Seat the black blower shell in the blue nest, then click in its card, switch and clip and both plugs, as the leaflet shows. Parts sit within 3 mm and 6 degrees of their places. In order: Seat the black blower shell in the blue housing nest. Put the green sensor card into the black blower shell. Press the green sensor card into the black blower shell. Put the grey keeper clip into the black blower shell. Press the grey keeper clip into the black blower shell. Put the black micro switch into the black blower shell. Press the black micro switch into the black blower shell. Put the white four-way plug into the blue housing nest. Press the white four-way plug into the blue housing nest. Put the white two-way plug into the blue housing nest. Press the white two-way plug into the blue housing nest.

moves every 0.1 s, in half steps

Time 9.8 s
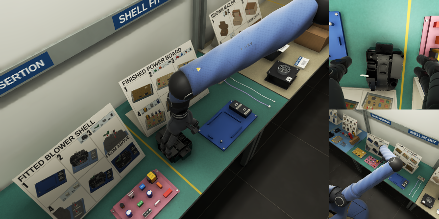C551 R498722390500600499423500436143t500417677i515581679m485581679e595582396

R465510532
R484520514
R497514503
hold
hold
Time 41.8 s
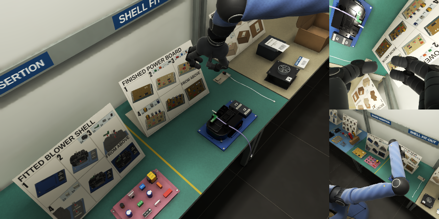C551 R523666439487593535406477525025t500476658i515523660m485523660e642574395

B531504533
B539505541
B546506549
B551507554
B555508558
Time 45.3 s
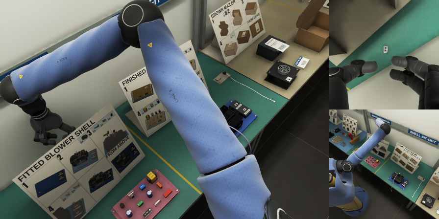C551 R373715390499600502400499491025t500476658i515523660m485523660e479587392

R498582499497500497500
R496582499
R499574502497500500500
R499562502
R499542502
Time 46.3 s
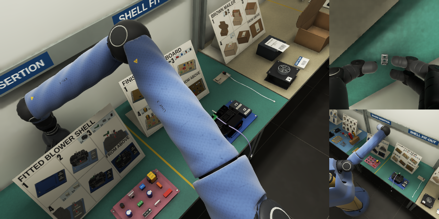C551 R372741391500600500400500491025t500476658i515523660m485523660e469601392

hold
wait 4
R502498501
hold
hold
hold
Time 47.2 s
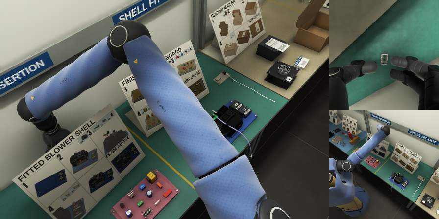C551 R371742391500600500400500491025t500476658i515523660m485523660e469601392

R502512494
R504526493500498500500
R502528494
R503518497
R503508497
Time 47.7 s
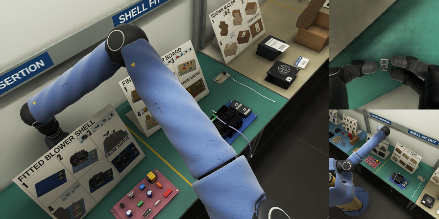C551 R372748391500600500401500490025t500476658i515523660m485523660e467603392

hold
hold
hold
Rt500503500i500495500m500496500
Rt500504500m500495500
Ri500495500m500495500
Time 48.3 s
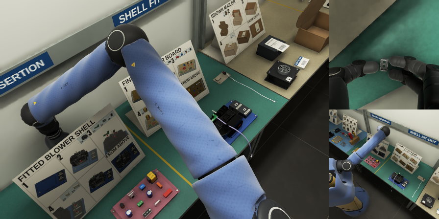C551 R371748391500600500401500490018t500479659i515519660m485519660e467604392

Rt500504500i500495500m500495500
Ri500495500m500495500
Rt500503500i500495500m500495500
Rt500504500i500495500m500495500
Rt500504500i500495500m500495500
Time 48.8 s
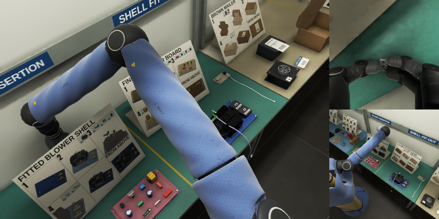C551 R371748390500600500401500490009t500482659i515513661m485513661e467604392

Rt500502498i500498498m500498498
Rt500508495i500493496m500494496
Rt500513491i500489493m500490493
Rt500515491i500488493m500488493
Rt500516491i500487493m500487493
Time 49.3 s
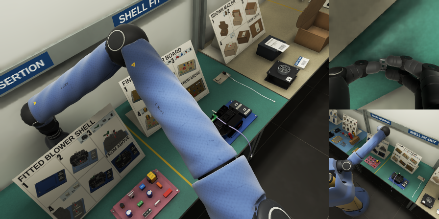C551 R371748390500600500401500490009t500482659i515513660m485513660e467604392

hold
Rt500516490
hold
hold
R501492498
R501484498
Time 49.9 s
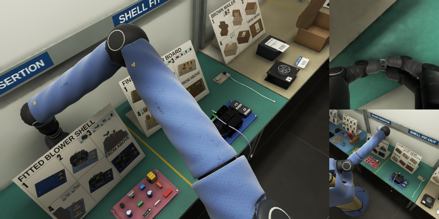C551 R371747391500600500401500490008t500482659i515513661m485513660e467603392

R503466497
R504448495
R505426497
R505412497
R505406497502500501500
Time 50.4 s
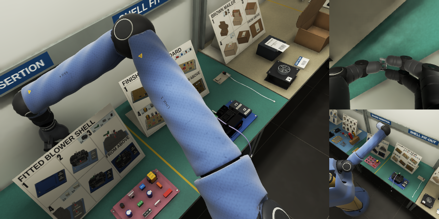C551 R372730390499600500401499490008t500482660i515513661m485513660e473597393

R505406497503500503500
R507406498504500501500
R508404499504502501500
R510404498506500502500
R512406495506498505500
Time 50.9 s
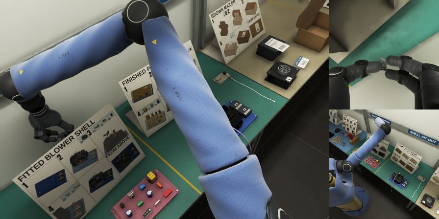C551 R374706390495600504401496489008t500482660i515513661m485513660e482586392

R515408492511498509500
R519408490515498510500
R522406487518494513500
R521408484520494514500
R521410484520494514500
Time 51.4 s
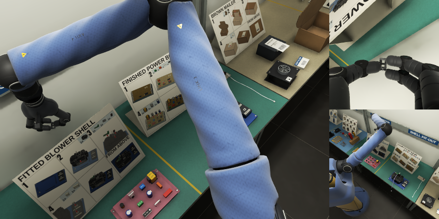C551 R378682388483597518402485484008t500482660i515513661m485513660e497575392

R521414484518494513500
R519424487515496513500e543464489
R516440490512496510500e534456479
R511464493e517468483
R504486495
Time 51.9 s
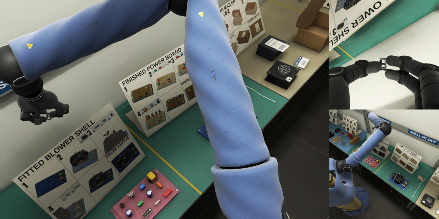C551 R382667386474593527404479479008t500482660i515513661m485513660e508565389

hold
hold
B499500499
R505494497502500501500 B493499492
B482498479
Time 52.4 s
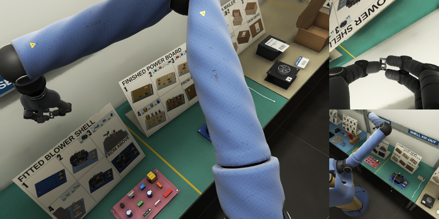C551 R384668388475593527404480480008t500482660i515513661m485513660e511565389

B469498464
B456498450
B447497439
R503494495 B440497431
B437498426
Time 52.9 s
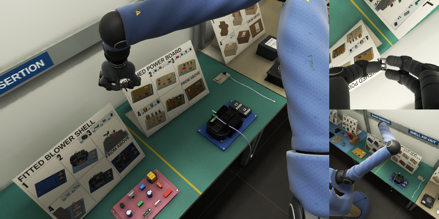C551 R443667419480593531402479499008t500482660i515513661m485513660e568565396

B437498426
B440498430
B447497438
B456497449
B467498462
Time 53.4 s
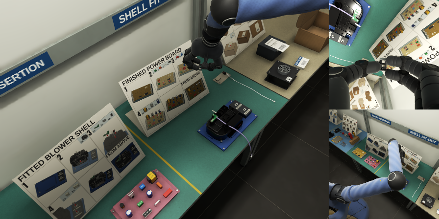C551 R526667441487593535405479523008t500482660i515513661m485513660e636565390

B481499478
hold
hold
hold
Rt500517488m500488494
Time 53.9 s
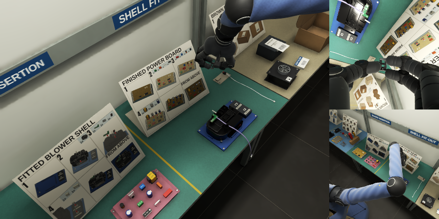C551 R534668442489593536405479525008t500482660i515513661m485513660e647565387

hold
hold
hold
hold
hold
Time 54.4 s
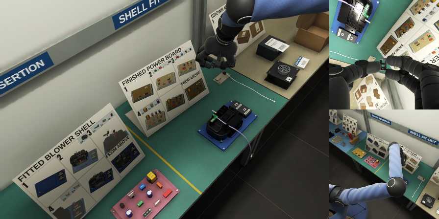C551 R534668442489593536405479525008t500482659i515513661m485513661e647565387

hold
R506506493498486500500
R510518490496468499500
R515528487494454499500
R518534486493446496500
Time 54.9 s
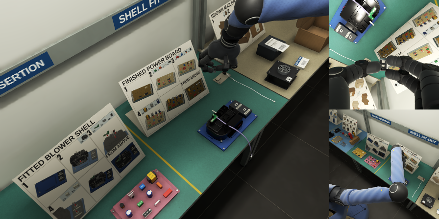C551 R536672441483594531402481506008t500482659i515513661m485513661e654570389

R518538484493440494500
R516540483493438494500
R516538483493438494500
R516538483494436492500
R518538484494436492500
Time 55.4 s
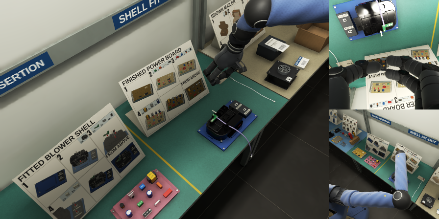C551 R540684436477597512416486448008t500482659i515513661m485513661e663579392

R516538483496438491500
R516540483498438491500
R516538483498438491500
R518538484498438491500e469486501
R516538483500438492500
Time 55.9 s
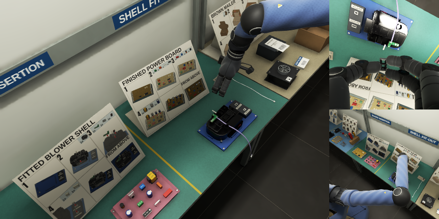C551 R544694433481598499452490413008t500482659i515513661m485513661e659578393

R516538483502438490500
R516538483504438491500
R516538483504438493500
R517540481504438493500
R517538481506438493500
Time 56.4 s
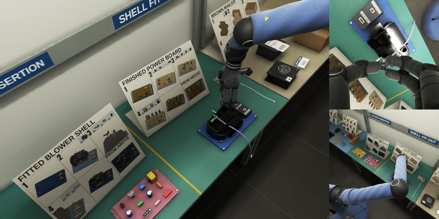C551 R549707429493600494512495401008t500482659i515513661m485513661e648572392

R517538481508438494500
R517538481507438495500
R516540483507438495500
R511544486507442497500
R509550490506450499500
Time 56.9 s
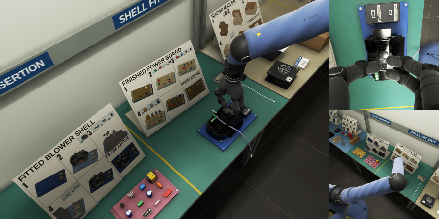C551 R552719425500600499563499422008t500482659i515513661m485513661e638568391

R506550493506468499500e472516514
R501546496e478522517
R501528496e488520516
Re498514508
hold
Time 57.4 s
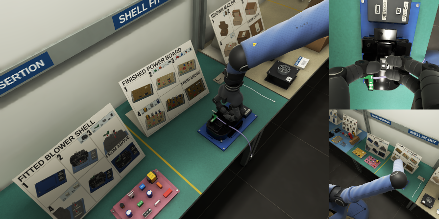C551 R553728425500600501570501428008t500482659i515513661m485513661e634571393

hold
hold
hold
R500506498
R499514496
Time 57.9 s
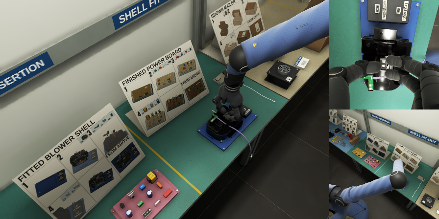C551 R553728425500600501570501428008t500482659i515513661m485513661e634571393

R499514496
R501508496
hold
R500498498
R500498498
hold
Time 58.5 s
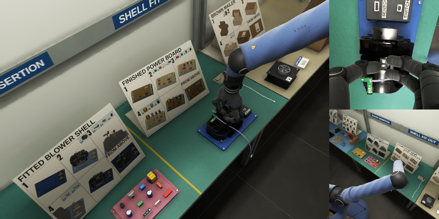C551 R552731425500600501570501428008t500483659i515513661m485513661e633573394

Rt500512492i500490495m500490495
Rt500504497i500496498m500496498
Rt500499500i500501500m500501500
Rt500498500i500502500m500502500
Rt500496500i500504500m500504500
Rt500495500i500505500m500505500
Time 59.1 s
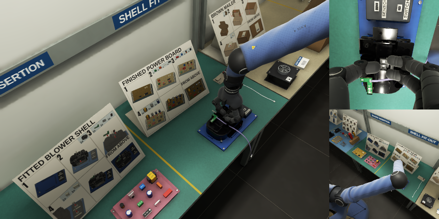C551 R553731425500600501570501428013t500481658i515516661m485516661e633573394

Rt500494501i500505500m500505500
Rt500496500i500504499
Ri500502499m500502499
Rt500498501
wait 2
R500496498498500502500
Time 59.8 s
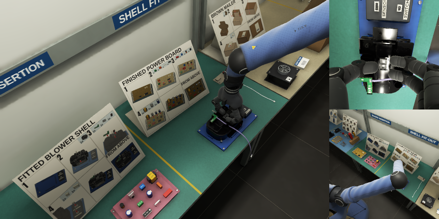C551 R553731425500600501570501428020t500477658i515520660m485520660e633573394

R495488497492500506500
R488478497487500513500
R484478498479500522500t500502500
R480486499473500527500
R482492500474500525500
